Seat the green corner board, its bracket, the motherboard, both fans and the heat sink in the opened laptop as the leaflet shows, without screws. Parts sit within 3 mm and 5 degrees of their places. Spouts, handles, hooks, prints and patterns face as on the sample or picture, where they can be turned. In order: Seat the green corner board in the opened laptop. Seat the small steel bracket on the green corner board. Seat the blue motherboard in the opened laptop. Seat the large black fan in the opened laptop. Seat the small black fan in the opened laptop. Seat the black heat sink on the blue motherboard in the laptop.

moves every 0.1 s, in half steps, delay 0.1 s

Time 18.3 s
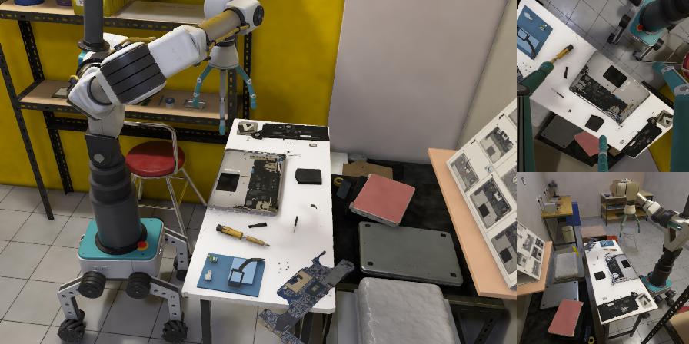C536 R483657531499600500499500600175t500404700i583548700m417548700e444592452

R497498503
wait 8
R499498501
R499502499500496500500t500506500i495497500m505497500
R497506491500490500500t500512500i490494500m510494500
R496518482500478500500t500512500i490494500m510494500
R495526472499468499500t500511500i491495500m509495500
R494536464499458499500t500511500i490495500m510495500
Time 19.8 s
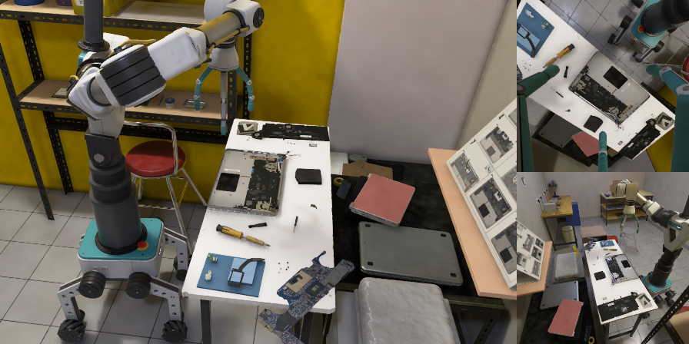C536 R483659529499600500494500600156t500416700i573542700m427542700e444594450

R494540459500452497500t500511500i491495500m509495500
R494542456500450500500t500511500i491495500m509495500
R494542456500450500500t500511500i491494500m509494500
R494544456500450500500t500511500i491494500m509494500
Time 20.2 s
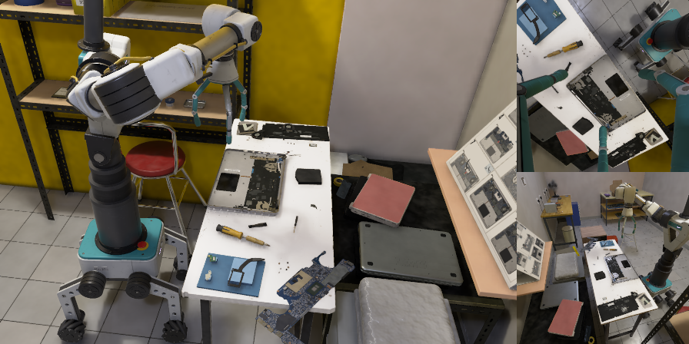C536 R482665523500600500470500595129t500430700i562536700m438536700e441601444

R494544456499450499500t500511500i490494500m510494500e467548462
R494544456499450499500t500511500i490495500m510495500e466548464
R494542456499448499500t500511500i490495500m510495500e464546465
R494542456500448500500t500512500i490494500m510494500e463548466
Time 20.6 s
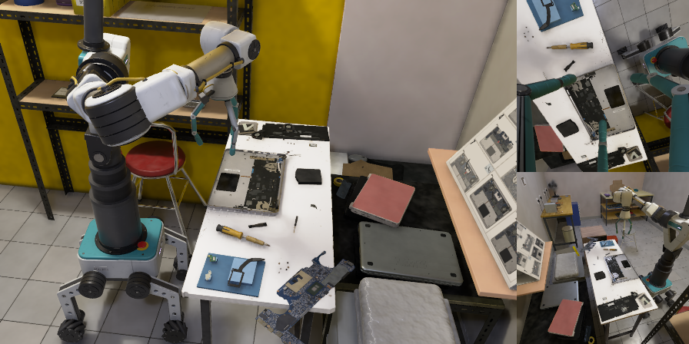C536 R482673515500600500444500583099t500445700i549528700m451528700e437609439

R496542455500448500500t500512491i490494497m510494497
R494544456500450500500t500512479i490494486m510494486
R494544456499450499500t500512470i490494476m510494476
R494544456500450497500t500511479i490494473m510494473
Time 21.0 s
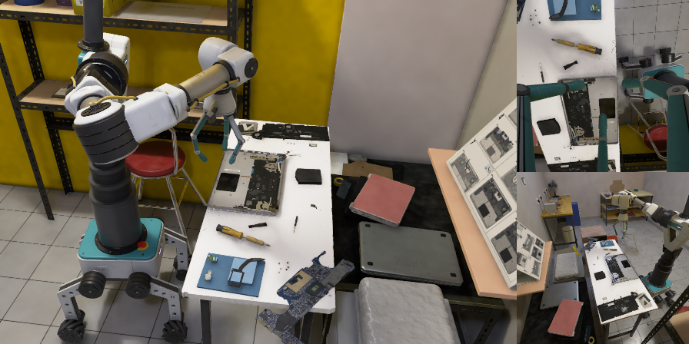C536 R481680508500600501423499563065t500463689i534520694m466520694e432616434

R494542456500450497500t500511490i491495483m509495483
R496542455500448500500t500510498i492495493m508495493
R496542455499448499500t500505500i494497499m506497499
R494544456499448499500t500504500i495497499m505497499
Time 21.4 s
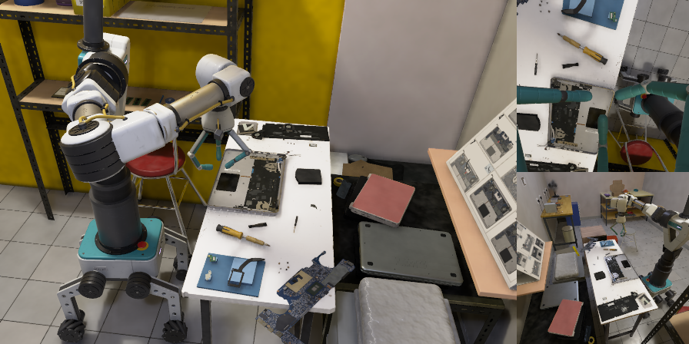C536 R481687500501600502408500539035t500478668i522512668m478512668e425624430

R494544456499450499500t500502499i497499499m503499499
R494544456499450499500t500507496i493496496m507496496
R494542456500450500500t500501499i498499499m502499499
R496542455500448500500t500498501i501500501m499500501
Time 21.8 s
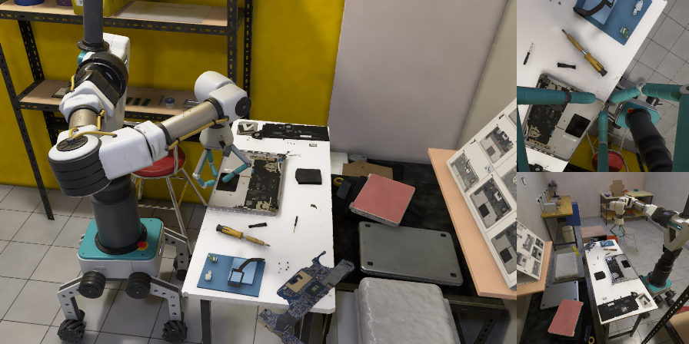C536 R480695492500600502401500511022t500483666i515509666m485509666e419630427

R496542455499448499500
R496544455499448499500t500499501
R494542456499450499500t500500501
R494542456500450500500
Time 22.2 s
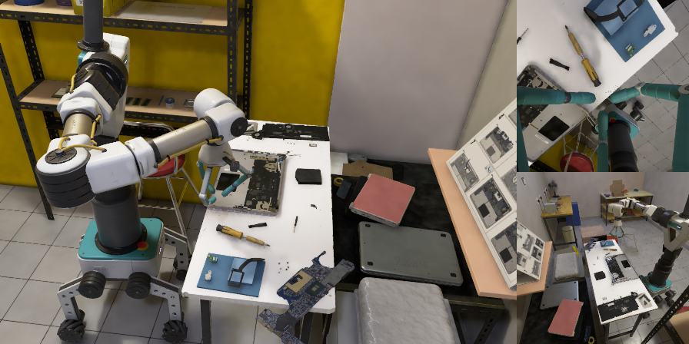C536 R480702485500600502402501482024t500481667i516509667m484509667e413635426

R494542456499450499500
R494544456499448499500
R494544456499448499500
R494542456500448500500
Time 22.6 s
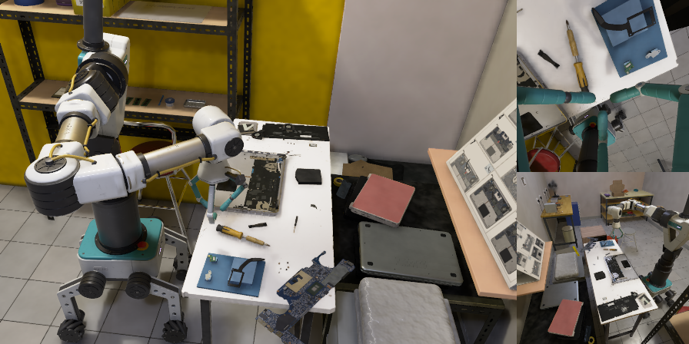C536 R479710477500600502411501455024t500482668i516509667m484509667e407639425

R496542455500450500500
R496542455499450499500
R494544456499450499500
R494546456499450499500e472520502
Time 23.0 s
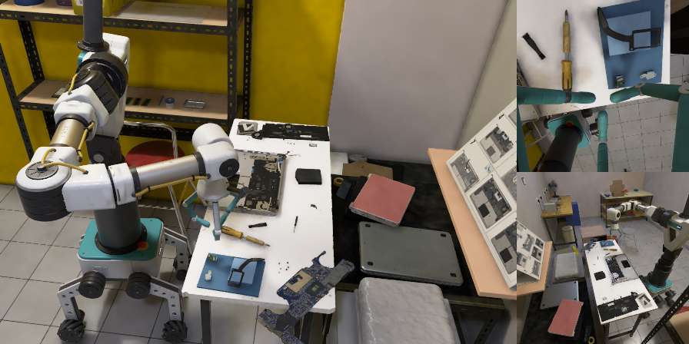C536 R479717470499600502427501432024t500482668i516509667m484509667e402642424

R494546459499452499500e474520502
R497548465499460499500
R498548474499470499500
R498540486500482500500
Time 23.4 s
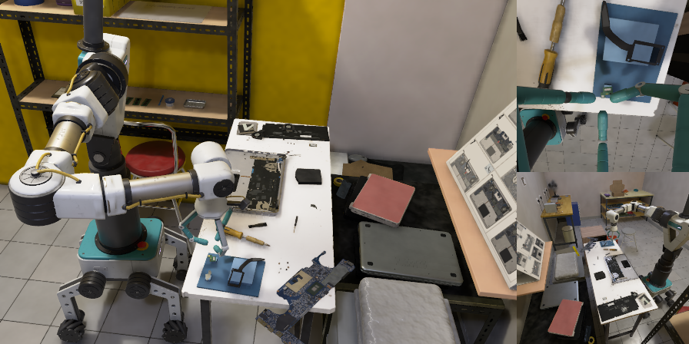C536 R478725462500600502448501415024t500482668i516509667m484509667e398645424

R497528494500490500500
R499514499
hold
hold
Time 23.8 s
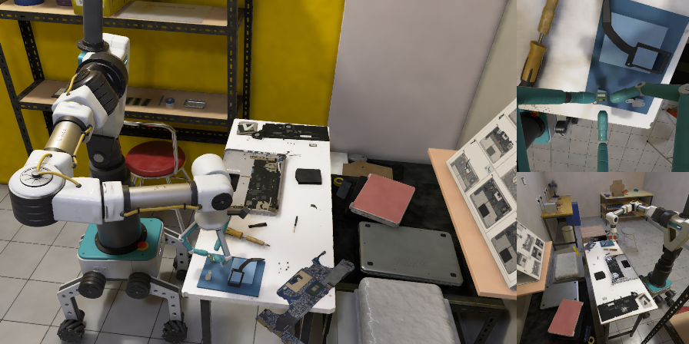C536 R478731460499600502455501411024t500482668i516509667m484509667e398645424

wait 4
R498494504
R497492506
hold
R497496503
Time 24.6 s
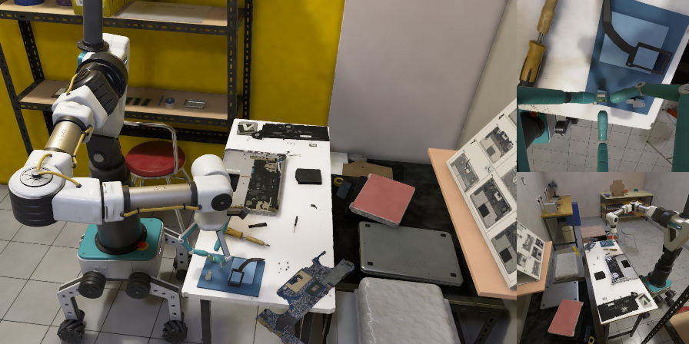C536 R478731461499600502455501411024t500482668i516509667m484509667e398645424

hold
hold
R499504501
R498510504497502500500
R498520504497504500500
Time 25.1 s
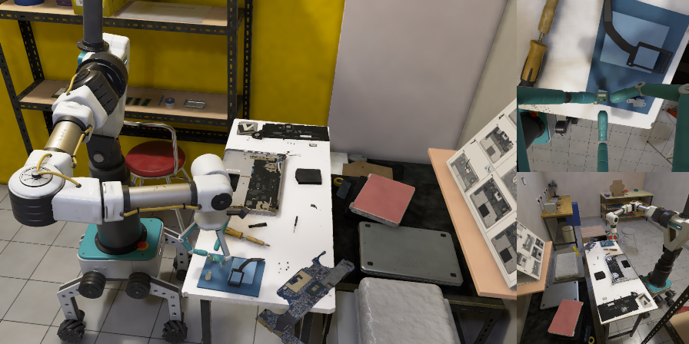C536 R478731461499600502455501411024t500482668i516509667m484509667e397645424

R500524506496506498500
R498520504
R497514503499502499500
hold
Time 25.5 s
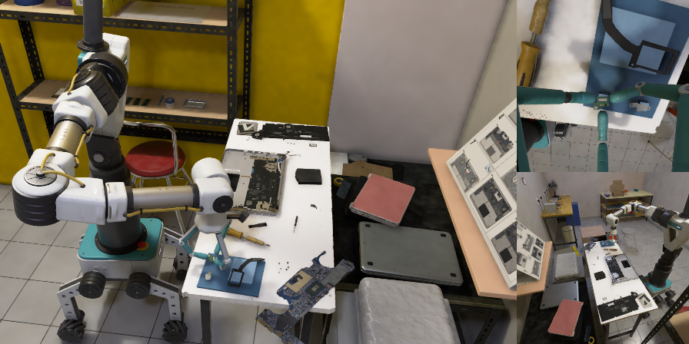C536 R478735461500600500453500412024t500482668i516509667m484509667e399645424

hold
hold
Rt500503500i498499501m502499501
Rt500505500i496498501m504498501
Rt500505500i496498500m504498500
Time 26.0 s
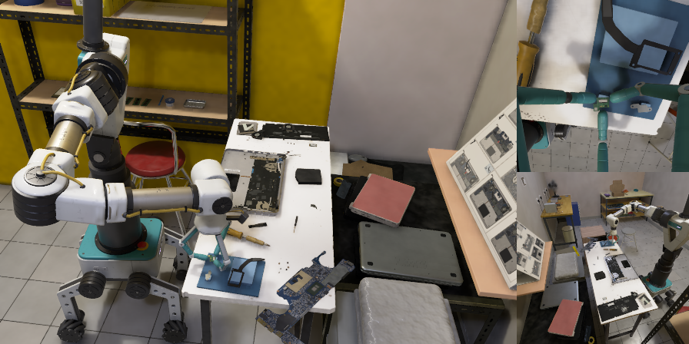C536 R478736461500600500453500412021t500483668i515508668m485509668e399645424

Rt500505500i499500500m505497500
Rt500501499i497498498m502499499
hold
Rt500502499i495497498m502499498
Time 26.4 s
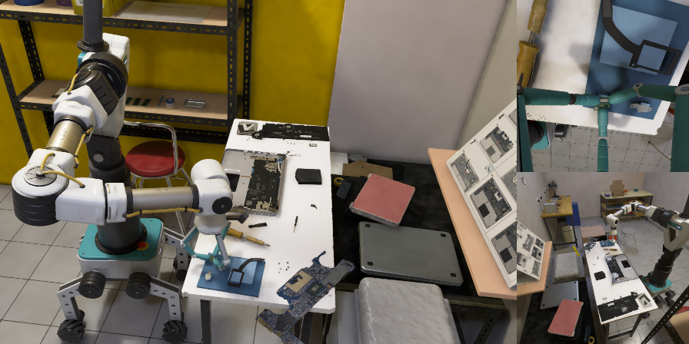C536 R478736461500600500453500412013t500488667i513508668m489506667e399645424

Rm502499499
hold
hold
R499496501t500502499
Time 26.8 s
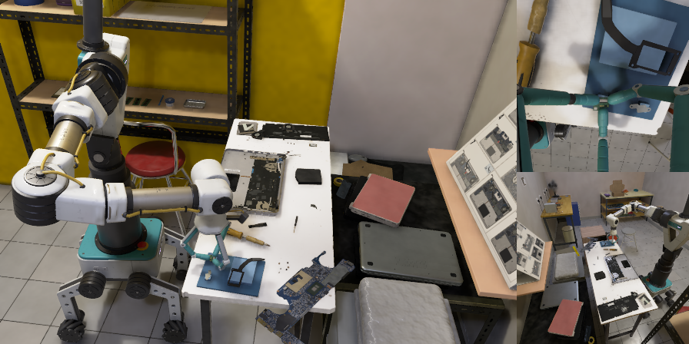C536 R478736461500600500453500412013t500488667i512508668m490506667e399645424

R499492501
R499484501
R499474501
R499466501
R499462501
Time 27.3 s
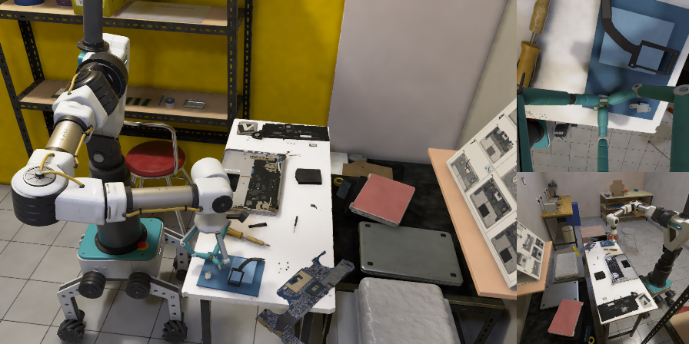C536 R478734461500600500453500412012t500488667i511508668m490506667e398645424

R499466501
R498474504
hold
hold
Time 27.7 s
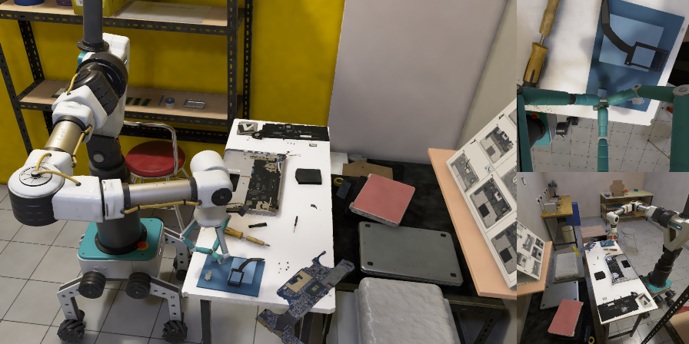C536 R478729461500600500453500412012t500488667i511508668m490506667e397645424

R499496501
R499496501
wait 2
R500486514
R502476528
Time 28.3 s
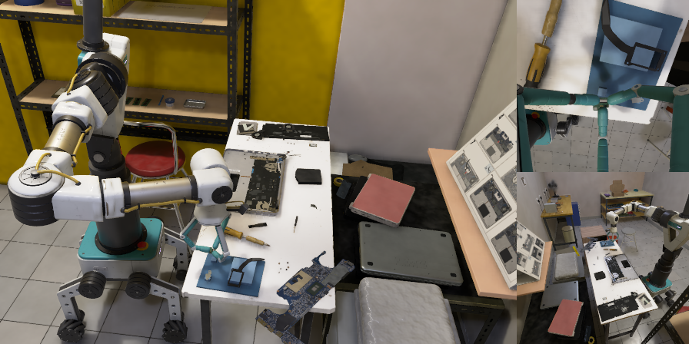C536 R478728461500600500453500412012t500488667i511508668m490506667e398645424

R507474560
R512480585500498500500
R517490611
R519494628
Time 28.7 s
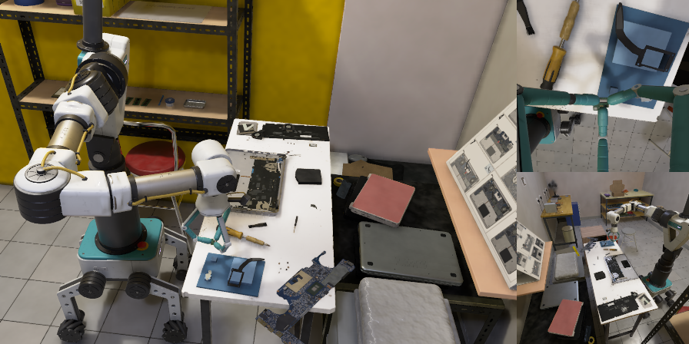C536 R479725468500600500453500412012t500488667i511508668m490506667e402643424

R519496636500498500500
R519496639e628454530
R519498639500496500500e632450540
R519498639
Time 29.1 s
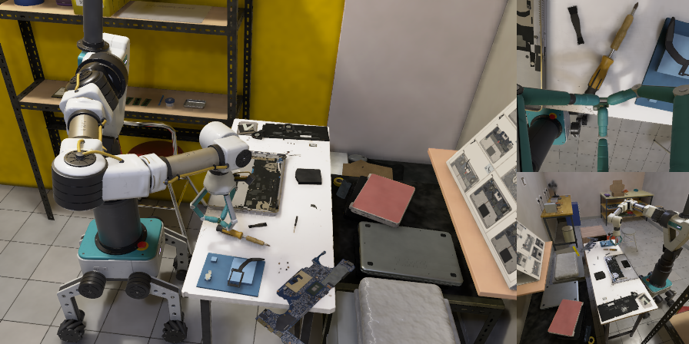C536 R483725489500600499454499411012t500488667i511508668m490506667e421636427

R517498641
R517498641501498499500
R520498641
R520498641503496500500e619476585
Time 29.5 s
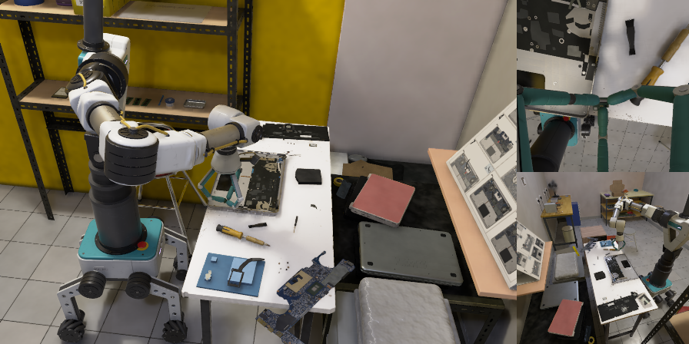C536 R485725508500600499455499411012t500488667i511508668m490506667e445628438

R519498639
R519496639
R519496639501498499500
R519498639501498499500e592496611
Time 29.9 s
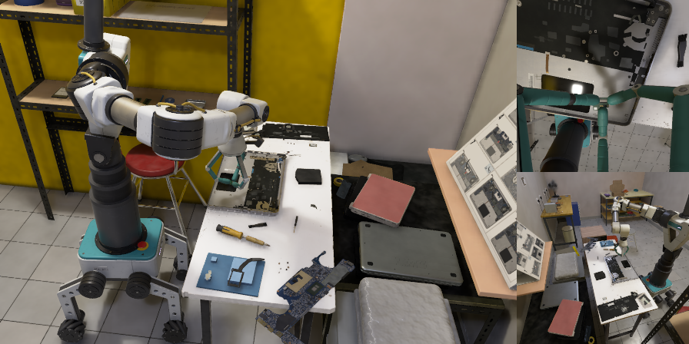C536 R489725534500600499457499410012t500488667i511508668m490506667e465624454

R519498639e584496621
R519500639501498499500e576498624
R517504641501496499500
R517510638
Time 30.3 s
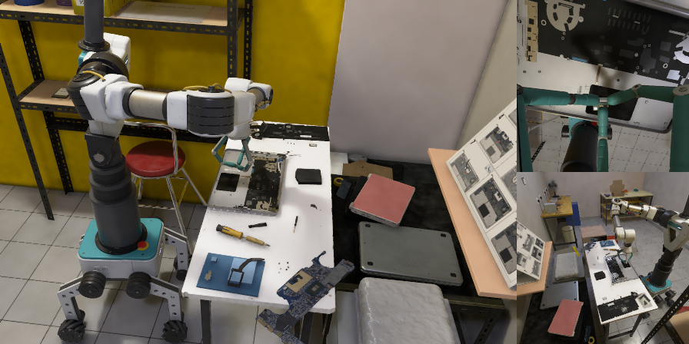C536 R492725556500600499458499409012t500488667i511508668m490506667e480623474

R518522629
R515530618500498500500
R512530591
R507524565
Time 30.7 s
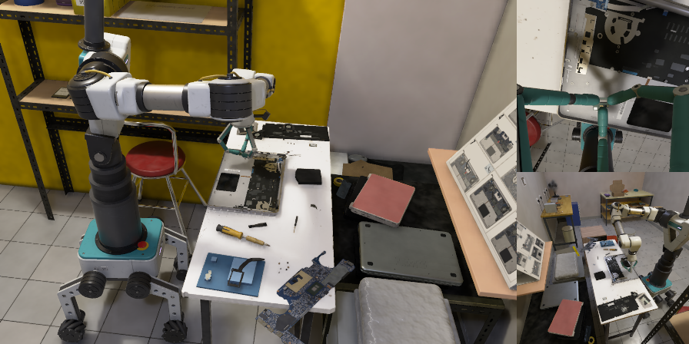C536 R495728578500600499459499409012t500488667i511508668m490506667e489626495

R503512535
hold
R500500506
hold
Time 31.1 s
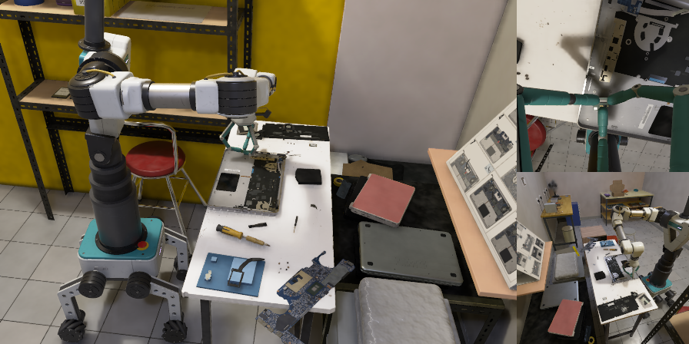C536 R496731586500600499460499408012t500488667i511508668m490506667e491629503

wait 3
R499502501
R499508501
R500516503501500499500
R501522501e501510501
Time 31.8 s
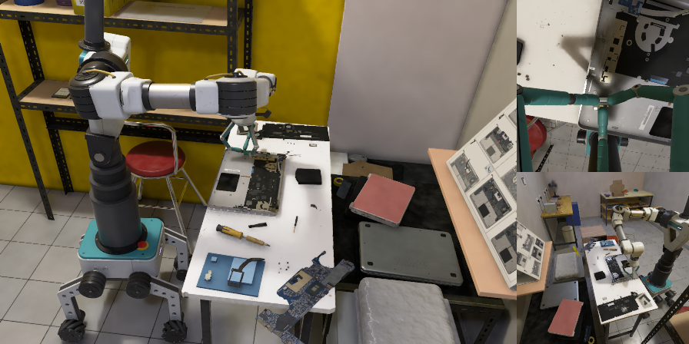C536 R497732586500600499460499408012t500488667i511508668m490506667e491629503

R501524501
R501522501
R500516503
hold
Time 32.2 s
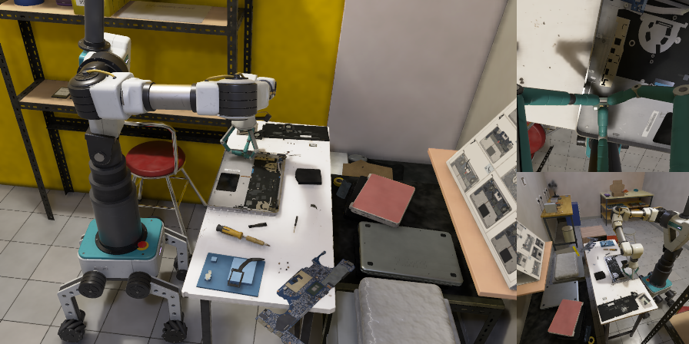C536 R497736586501600500460500408012t500488667i511508668m490506667e491631503

R499502501
hold
Rt500499500i500498499m499500500
Rt500496500i503500499m496502500
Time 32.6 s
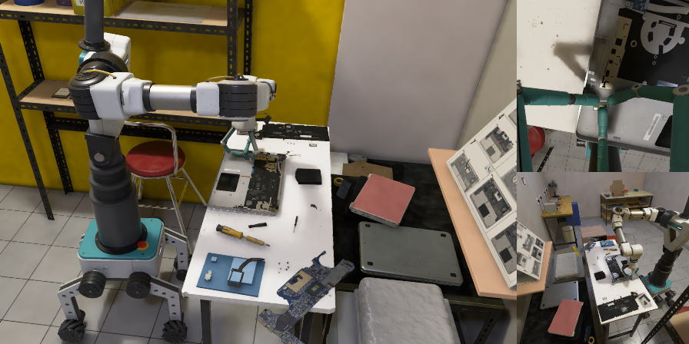C536 R497737586501600500460500408012t500488667i511508668m490506667e491631504

Rt500493501i505502500m494504501
R499500501t500493501i505503501m494503501
hold
hold
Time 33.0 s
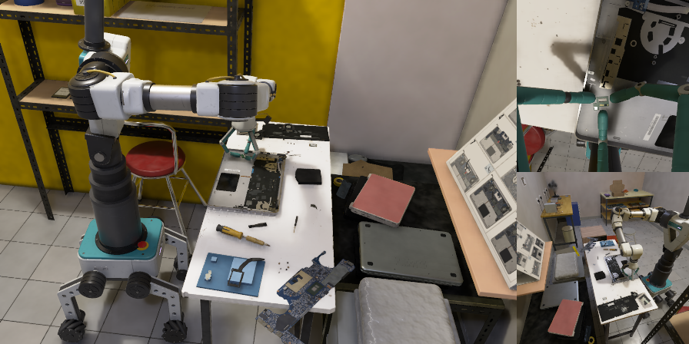C536 R497737586501600500460500408024t500481668i516509667m484509668e491632503

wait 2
Rt500501500i502501501
R499494501
R499488501
R499472501
R497454500
R496444496500504500500t500499500i500500499
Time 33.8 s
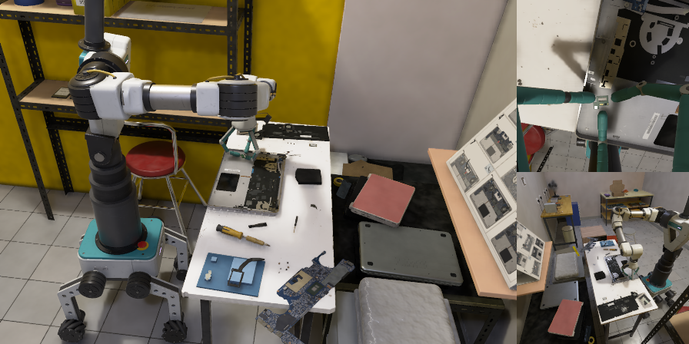C536 R497736586501600500460500408026t500481667i517510668m483509668e491631503

R495442486500510500500
R492454471500520500500t500501499i499499499m501500499
R490468454500532500500t500506497i494496497m506497497
R489482439500542500500t500502500i498499500m502499500
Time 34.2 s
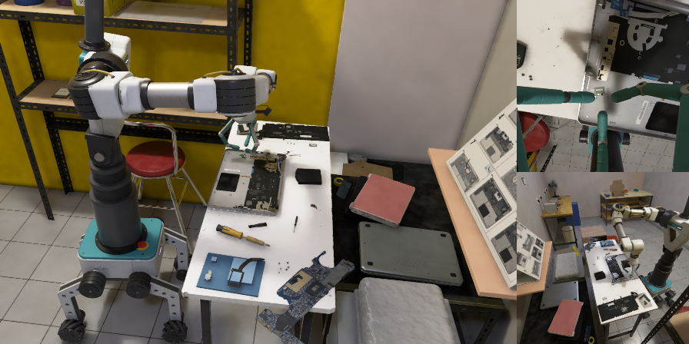C536 R497727584501600500456500410026t500481667i517510667m483509667e490626500

R488492429500546500500t500502499i497498499m504498499
R487496425500548500500t500507497i491495496m509495496e472486427
R487498425500550500500t500500501i500500501m499501501
R485498426499550501500
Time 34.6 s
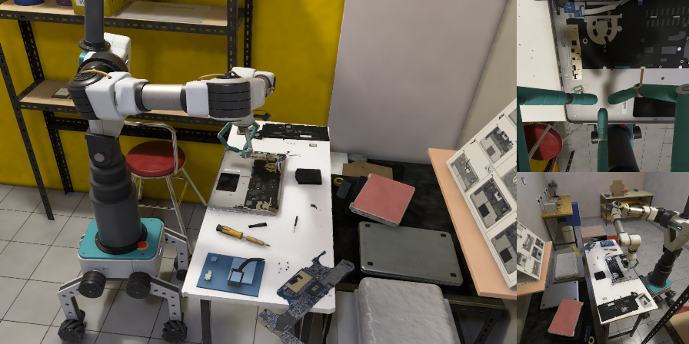C536 R495725573501600500435501424012t500487665i511506665m490506665e487624489

R485498426499550501500
R485498426499550501500m498501501
R484498425500550500500
R485498426500550500500
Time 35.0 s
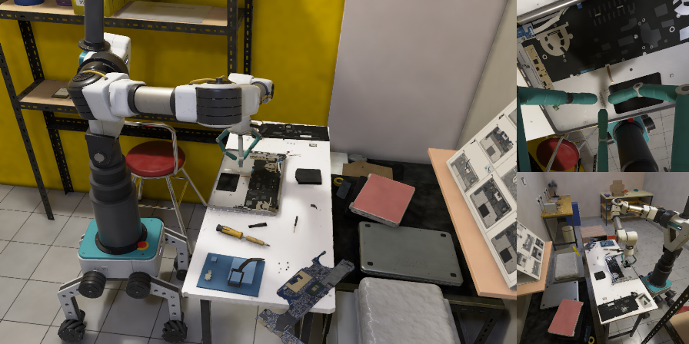C536 R493725561501600500416501445019t500484667i514508667m486508667e481622478

R487498425500550500500
R487498425500550500500e451500431
R487498425499550501500e450502432
R485498426499550501500e445500431
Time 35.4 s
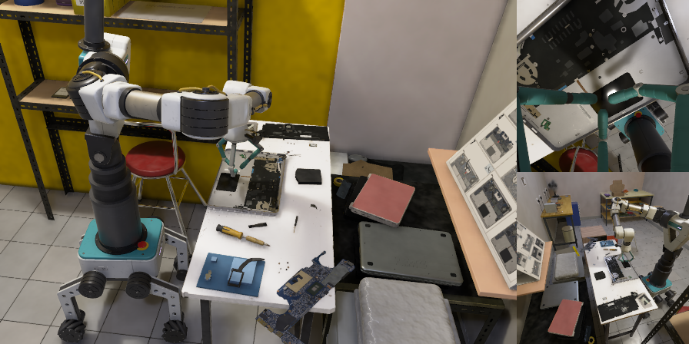C536 R491725548501600500404501471019t500484667i514508667m486508667e474622466

R485498426499550501500e442506431
R485498426500550500500e440506436
R487498425500550500500
R487498425500548500500
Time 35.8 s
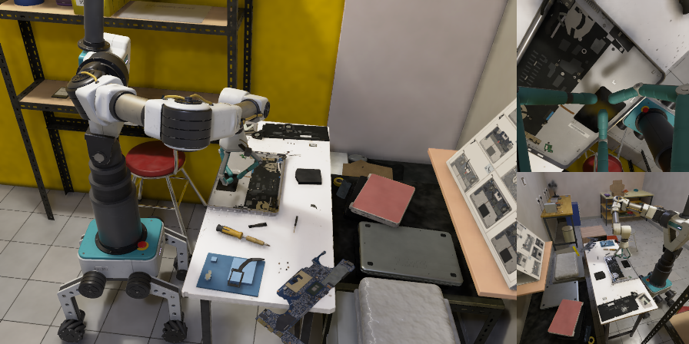C536 R489725536500600500400500499019t500484667i514508667m486508668e465623455

R485498426500548500500
R485498426500550500500
R485498426499550501500
R485498423499550501500
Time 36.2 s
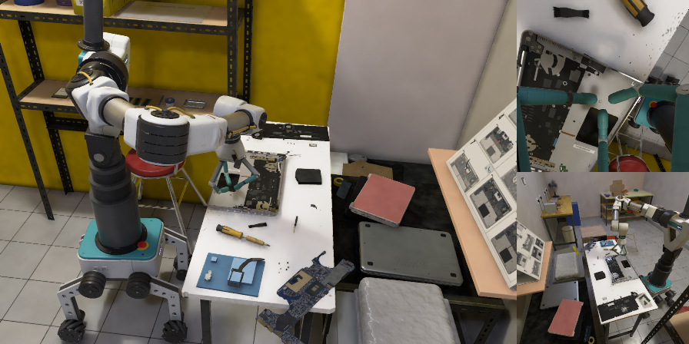C536 R488725523501600501403500526019t500484667i514508667m486508668e454625445

R487498425499550501500
R487498425500550500500e419520453
R485498426500550500500e419518458
R485498426500550500500e419526461
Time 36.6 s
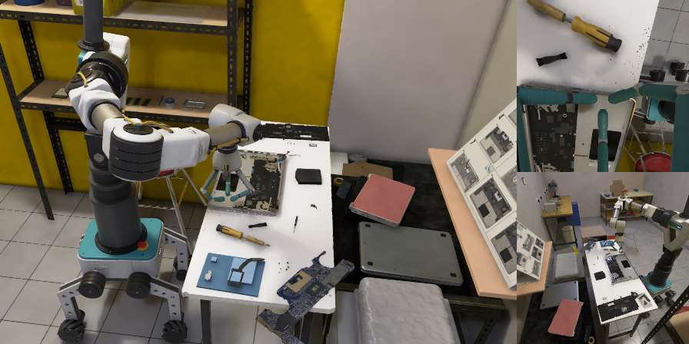C536 R486725510500600501415500552019t500484667i514508667m486508668e442628436

R485498426499550501500e416538461
R485500426499550501500
R487498425499550501500
R487496425499550499500
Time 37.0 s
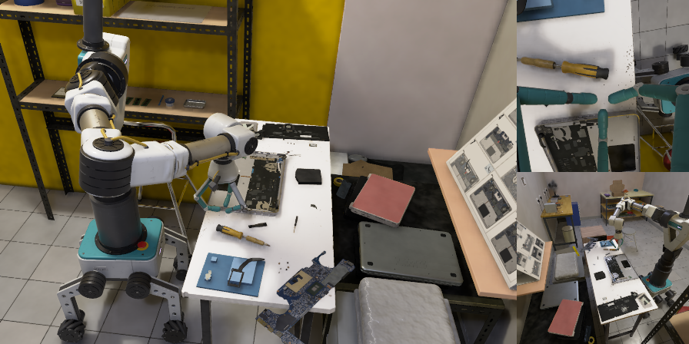C536 R484725498500600501433499574019t500484667i514508667m486508668e429633430

R485496426499550499500
R487498425500550500500
R487498425499550501500
R485498423499550501500
